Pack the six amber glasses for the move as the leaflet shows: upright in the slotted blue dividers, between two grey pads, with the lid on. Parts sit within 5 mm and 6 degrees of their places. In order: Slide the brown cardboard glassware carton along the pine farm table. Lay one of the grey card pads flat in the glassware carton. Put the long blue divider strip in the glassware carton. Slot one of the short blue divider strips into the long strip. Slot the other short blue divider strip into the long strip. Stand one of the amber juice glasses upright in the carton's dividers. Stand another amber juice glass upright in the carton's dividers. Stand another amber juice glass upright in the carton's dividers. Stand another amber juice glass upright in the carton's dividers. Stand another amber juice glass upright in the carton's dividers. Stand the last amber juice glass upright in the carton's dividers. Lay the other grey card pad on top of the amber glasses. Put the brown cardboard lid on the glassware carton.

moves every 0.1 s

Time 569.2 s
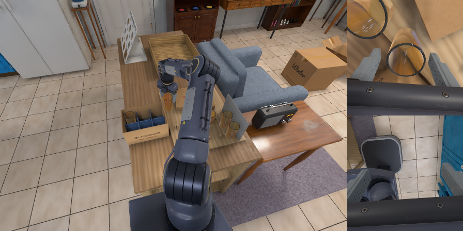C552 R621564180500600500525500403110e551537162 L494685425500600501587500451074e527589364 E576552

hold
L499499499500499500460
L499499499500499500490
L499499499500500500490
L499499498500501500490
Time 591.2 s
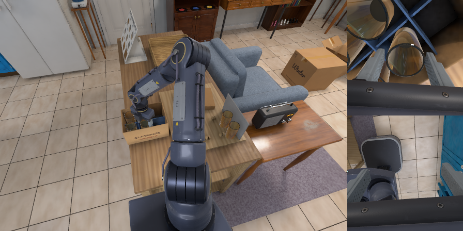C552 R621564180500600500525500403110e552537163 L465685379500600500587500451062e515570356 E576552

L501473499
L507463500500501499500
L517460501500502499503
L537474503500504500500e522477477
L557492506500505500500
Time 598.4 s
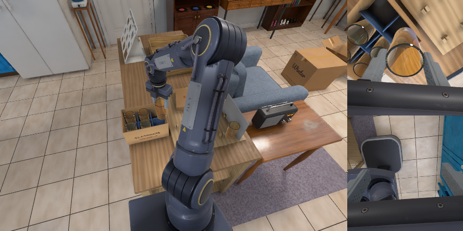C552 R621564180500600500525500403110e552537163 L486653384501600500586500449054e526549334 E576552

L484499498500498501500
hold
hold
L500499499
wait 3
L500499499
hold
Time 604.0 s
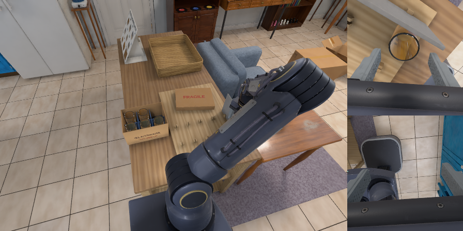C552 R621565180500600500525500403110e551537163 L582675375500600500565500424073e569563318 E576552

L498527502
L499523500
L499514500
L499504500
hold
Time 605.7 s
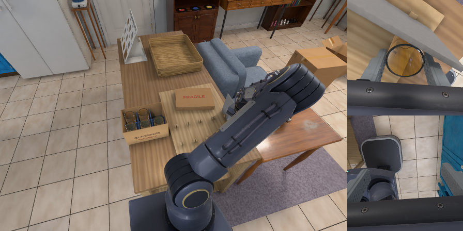C552 R621565180500600500525500403110e551537163 L582685375500600500565500424055e572569323 E576552

L500488499
L501475498500501500500
L500459499e492480482
L498447500
L493441501500499501500
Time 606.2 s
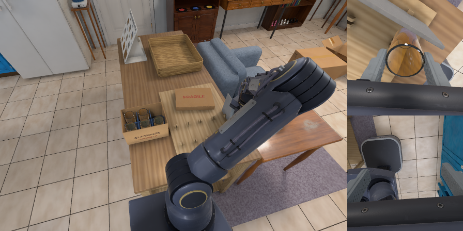C552 R620564180500600500525500403110e551537163 L582668375500600500565500424055e567560316 E576552

L483444504500498501500
L465460509500497500500
L448477514500495500500e474484506
L439491517500494500500e477490512
L438498517500494500500e478494517
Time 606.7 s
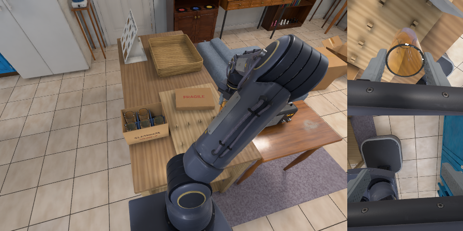C552 R621564180500600500525500403110e551537163 L561650380500600500570500429055e553549315 E576552

L436501517500494500500e478496519
L438501516500494500500e479499519
L437500516500494500500e480501520
L437500516500494500500
L438501515500494501500
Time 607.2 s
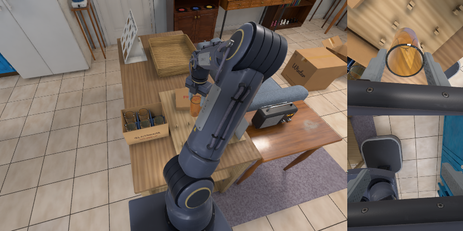C552 R621564180500600500525500403110e551537163 L527651389501600500578499437055e541549327 E576552

L437501516501494501500
L439500516501494500500
L438500516500494500500e484517528
L440501515500495500500e485520529
L444500514501495500500
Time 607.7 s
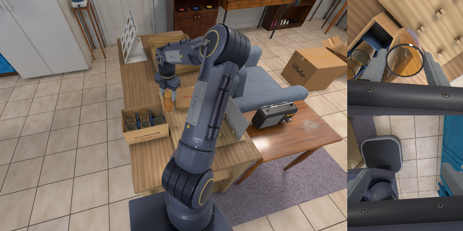C552 R621564180500600500525500403110e551537163 L493652398500600499584499446055e531556342 E576552

L453500511501496501500
L468500507500497501500
L485499503
hold
hold
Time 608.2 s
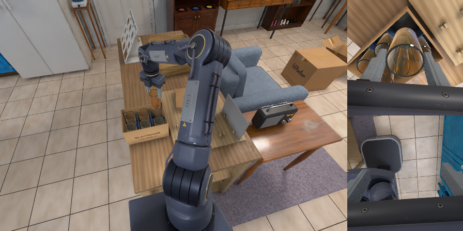C552 R621564180500600500525500403110e552537162 L478653402500600500587500450055e525562348 E576552

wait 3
L500498498
hold
hold
L499499499
hold
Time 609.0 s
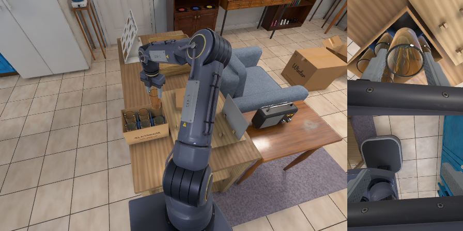C552 R621564180500600500525500403110e551537163 L478653402500600500587500450055e525561348 E576552

L499506499
L499518499501499499500
L498532499
L499542500
L500548500e502527519
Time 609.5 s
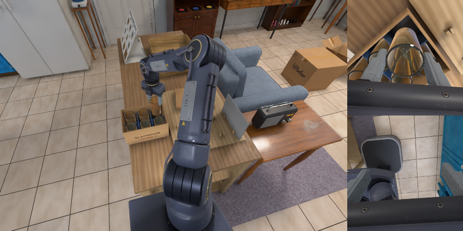C552 R621564180500600500525500403110e552537163 L478669402501600500587500451055e524568353 E576552

L500548499e501529519
L499538499
L499526498
L499514498500500500510
L500504499500500500507
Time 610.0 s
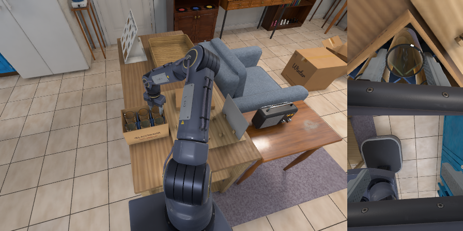C552 R621564180500600500525500403110e551537162 L478685402501600500587500451055e524579360 E576552

hold
hold
hold
hold
hold
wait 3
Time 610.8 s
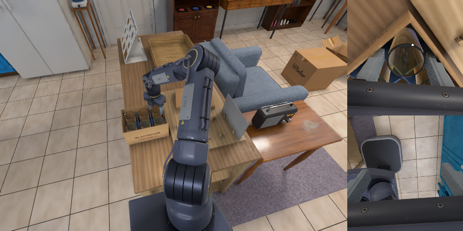C552 R621564180500600500525500403110e551537163 L478685402500600500587500451062e524579360 E576552

L500487499
L501474498
L506462497500499500500
L515457497500498500495e513474481
L536466497500493500500e524477478
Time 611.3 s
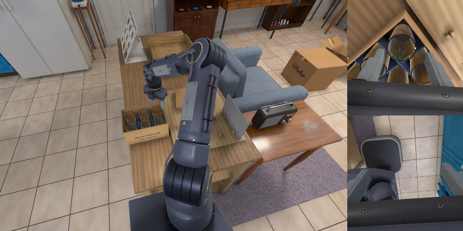C552 R621564180500600500525500403110e552537163 L482670401500600501588500452062e527569354 E576552

L555478495500489500492e532481476
L565484495499487500500
L565486495499486500496
L564487495500487500500
L564487495500487500496e532495475
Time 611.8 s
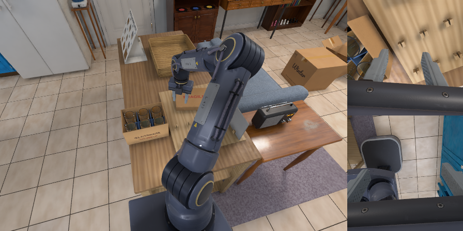C552 R621564180500600500525500403110e551537163 L515661400500600501597500474050e544560340 E576552

L565486494500486500500e534499475
L563487495500487500497e530501477
L564486495500487499500e528504478
L564486495500486499496e527507479
L566486495500486499500e526509481
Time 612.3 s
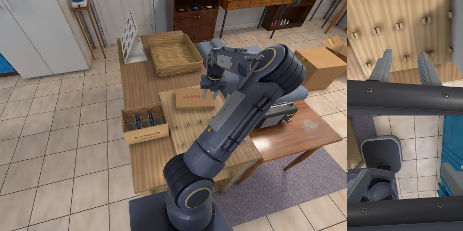C552 R621564180500600500525500403110e551537163 L551653397500600501600500500039e561561327 E576552

L565487495500487499496e525511484
L562487495500487500500e523514487
L558488495499488500500e519515491
L546490496500490499500e514513495
L530493497500493499500
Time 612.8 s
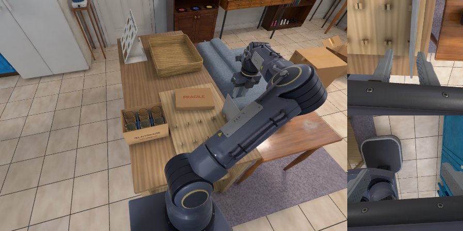C552 R621565180500600500525500403110e551537163 L583647395499600500597501523035e572569320 E576552

L515496498
hold
hold
hold
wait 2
L499499500
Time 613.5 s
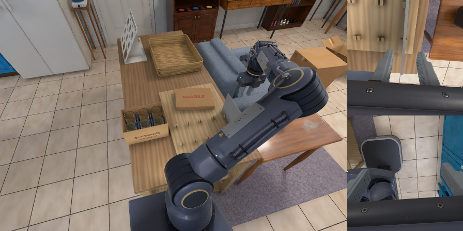C552 R620564180500600500525500403110e551537163 L587646395500600500597500526035e573570320 E576552

hold
L499500500
hold
hold
hold
L499509500
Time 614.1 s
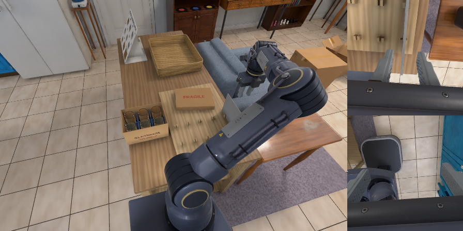C552 R620564180500600500525500403110e551537163 L588647395500600500597500526035e573570320 E576552

L499520500500499500500
L498533500
L498541500
L499541500e510520505
L498536500
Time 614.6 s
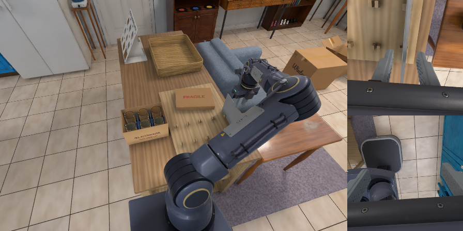C552 R621565180500600500525500403110e551537163 L587667396500600500596500526035e577578323 E576552

L499528499
L499521499
L499511499
L499503500
hold
L499499499501500500465
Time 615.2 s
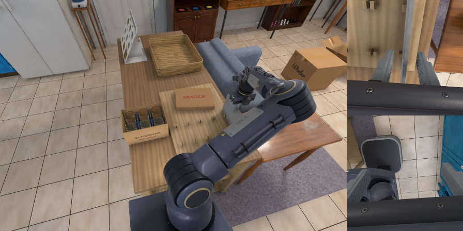C552 R620565180500600500525500403110e551537162 L587675396500600500596500526035e579583325 E576552

hold
hold
hold
hold
hold
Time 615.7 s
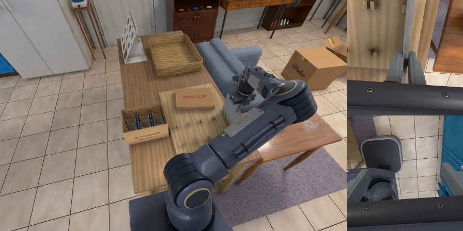C552 R620565180500600500525500403110e551537162 L587675395500600501596500526005e579582325 E576552

hold
hold
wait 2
L500487500499500500500
L501474500
L500458499e493482493
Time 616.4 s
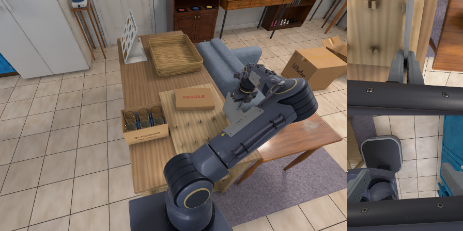C552 R620565180500600500525500403110e551537162 L587669396500600500596500526005e578580324 E576552

L498447499500500499500e491477491
L491441499500503499500e486473492
L480445499500506500500e482471493
L462463497500511500500e479472495
L445480496499517500500e475472498
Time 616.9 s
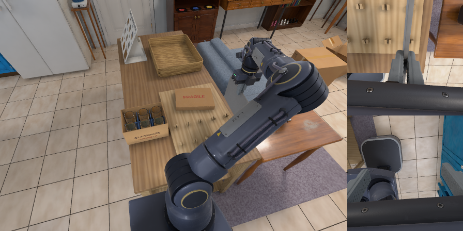C552 R620564180500600500525500403110e551537163 L578642395501600500599499517005e569564320 E576552

L436492496499519500500
L434498497500520501500
L432501496501521501500
L434501496500520500500e468483507
L433501496500520500500e468486508
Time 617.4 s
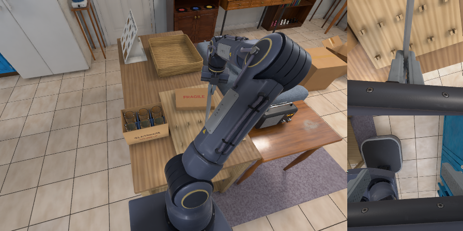C552 R621564180500600500525500403110e551537163 L543641393501600500598499478005e551551322 E576552

L434501496500520501500
L434501496500520501500
L433501496500520500500
L434501496501521500500e468495510
L433501496501521500500e472499512
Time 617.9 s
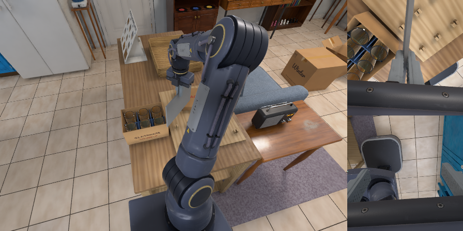C552 R621564180500600500525500403110e551537163 L506642391501600500582499443005e531546327 E576552

L436501496500520501500e476503514
L434500496500520501500e478507517
L437501496500520500500e480510519
L441501496500518500500e481513521
L451500496501515500500e485512518
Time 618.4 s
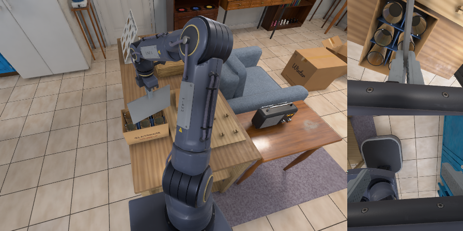C552 R621564180500600500525500403110e552537163 L472643388501600499555499417005e519550337 E576552

L466500497501510500500e489509512
L483500498500505501500
hold
hold
hold
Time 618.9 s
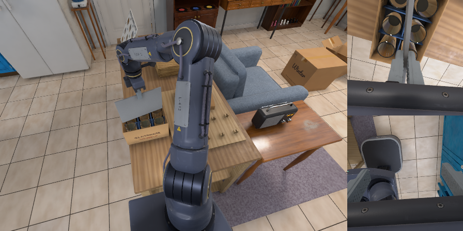C552 R621564180500600500525500403110e551537163 L463643388500600499547499412005e516553340 E576552

hold
hold
L501499499
hold
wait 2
L498503497496500497500
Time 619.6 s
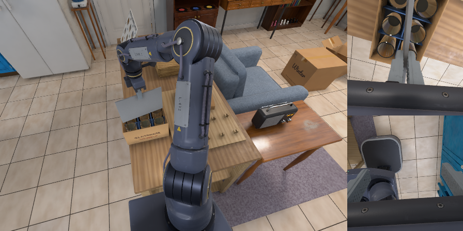C552 R621564180500600500525500403110e552537163 L463643388500600499547499412005e516552340 E576552

L497506494491500494500
L496508494488500493500
L497508494489501494500
L498509494494500497500
L500509494498500499500
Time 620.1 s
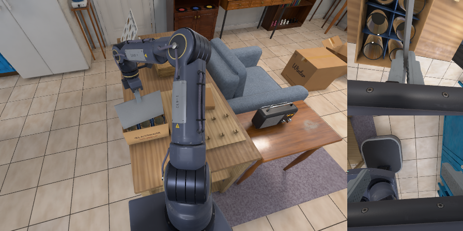C552 R621564180500600500525500403110e552537162 L462647385510598482546480413005e513561349 E576552

L501505495498504499500
L502502497497508499500
L503501498496509499500
L503501497495510498500
L502501497496510498500
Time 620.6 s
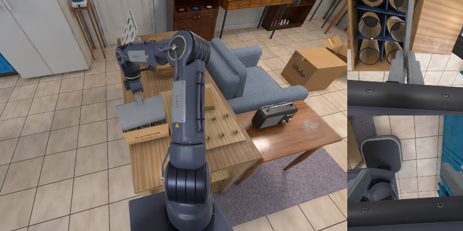C552 R621564180500600500525500403110e552537163 L463649383509596475533473410005e513564351 E576552

L501501497497509499500
L502500498498505499500
L501500499499502500519
hold
L499500499
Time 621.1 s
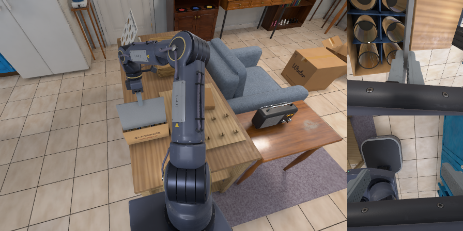C552 R621564180500600500525500403110e552537163 L464650383508595471525469408010e513564352 E576552

hold
hold
hold
L500500500500500500517
L498506507
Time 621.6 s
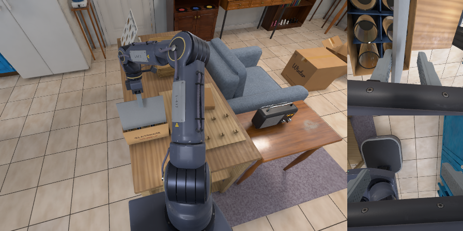C552 R621564180500600500525500403110e552537163 L464651384508595471525470408041e513565352 E576552

L496513514500500500516
L495519517
L495523516500500499503
L495526514e494526515
L496526512501500500500
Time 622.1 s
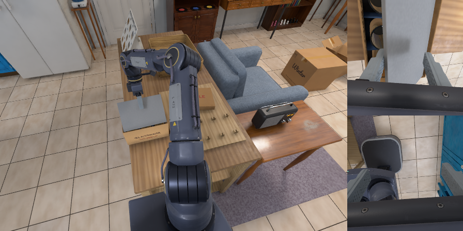C552 R621564180500600500525500403110e552537163 L461663393509595470525469408057e509577360 E576552

L497524509
L498521507
L498519506
L498517506
L498512506
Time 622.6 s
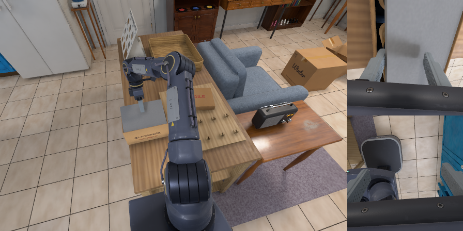C552 R621564180500600500525500403110e552537162 L460674397509595470525469408057e506586364 E576552

L498508507
L498504507
L497501506
L498499503
hold
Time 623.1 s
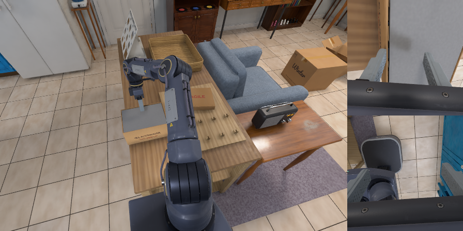C552 R621564180500600500525500403110e552537162 L459676400509595471525469408057e504590365 E576552

hold
R506511502500497499496 L500487500
R513523507499493498488 L502474499
R521537511498488497500 L512469494501502499500
R527548515497485496480 L526471488502506499500e525467487
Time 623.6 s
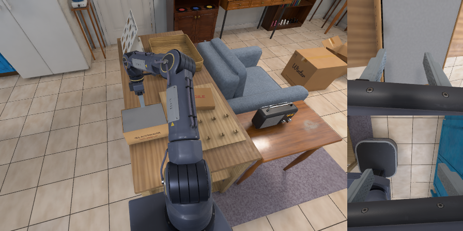C552 R628577184503600498538497408092e553537163 L463666399509596472522470407057e506584363 E576552

R531554518497483496500 L543484481503510498500e535462482
R532555519497482495491 L555499475504512497497e535461477
R532556519497482495500 L559505472505513496500e531463473
R531555519497483495492 L559506472505513496500
R532557520497482495500 L561506471505513496500
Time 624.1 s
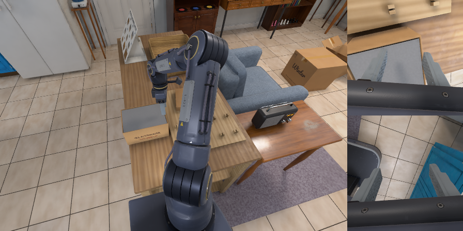C552 R645608195512599494565487425073e565539168 L494666386508597479498479402054e523563349 E576552

R532555519497482495492 L559505472504513496496
R532557520497482494500 L561506471504513496500
R532556520497482494491 L560506471505513496500
R532556521497482495500 L560505471505514496500
R532555521497482495492 L559505472504513496496e511488480
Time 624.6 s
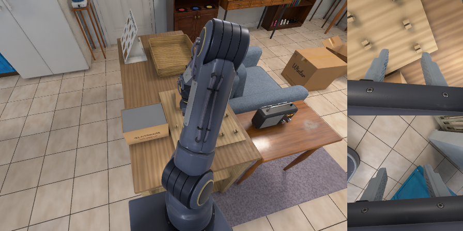C552 R663639207523597494585477453050e584547177 L527670371510598485472489405045e528550334 E576552

R532555520497482495500 L560506472504513496500
R532555521497482494491 L560506472505513496500
R532556521497482494500 L560505472505513496500
R532555520497482495492 L559505472505513496497
R532554521497482495500 L561506472505513496500
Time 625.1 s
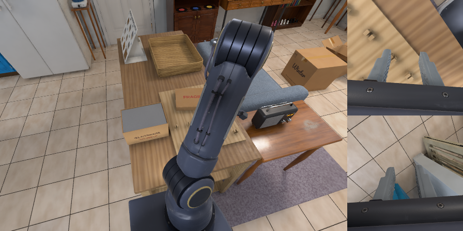C552 R680671219532595497594468486031e605565187 L561673356514599491448500414043e536547326 E576552

R529550520498484495497 L561506472505513496500
R523539515498488495500 L559506472504513496500e531506487
R516528511499491496500 L560505471505514496496
R508513505500495498500 L560505473505513496500
L561505472505513495500
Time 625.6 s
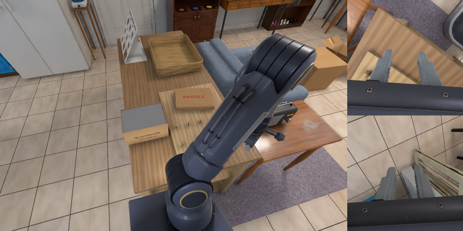C552 R689687225537593501593463503028e615582193 L595677341519598496429511431039e552550319 E576552

L560505472505513496500
L560505472505513496497
L561506471505513496500e534519475
L560506473505513496500e533521474
L561505472504514496500e531523475
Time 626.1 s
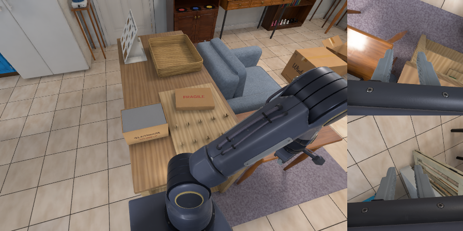C552 R689687225537593501593463502028e615582193 L629681326525597500415522452036e571560306 E576552

L560505473504513495496
L560505473505513495500
L561505472505513496500
L560505473505513496500
L559506473505513495496
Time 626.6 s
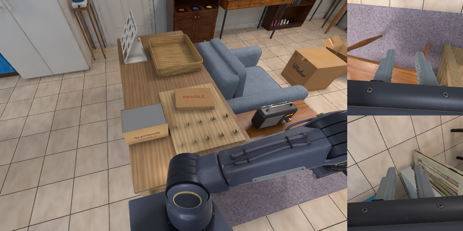C552 R689687225537593501593463502028e614582193 L663684310532595501408531478027e585575294 E576552

L559505474505513495500e523546482
L555505476505512496500
L544503480504510497500
L528502488502506498500
L513500496501503498500
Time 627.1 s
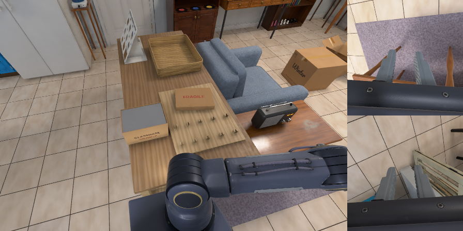C552 R689687225537593501593463502028e614582193 L687686299536593501407536497028e594598287 E576552

hold
R499499500 L500498501
L499499501
hold
hold
L498499501
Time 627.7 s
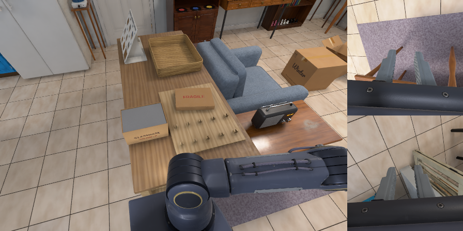C552 R689687225537593501593463502028e614582193 L687686299537593501407537497028e594599287 E576552

R498498501 L498499502
hold
hold
hold
B500499502
B501497508
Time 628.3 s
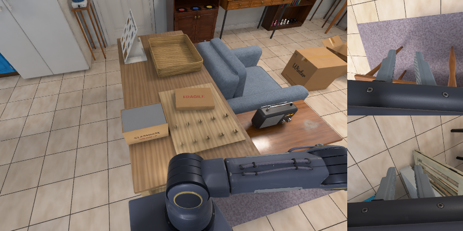C552 R689686225537593501593463502028e614582193 L687686300537593501407537497028e594599287 E576552

B503493519
B505489530
B507485540
B508481550
B510477558
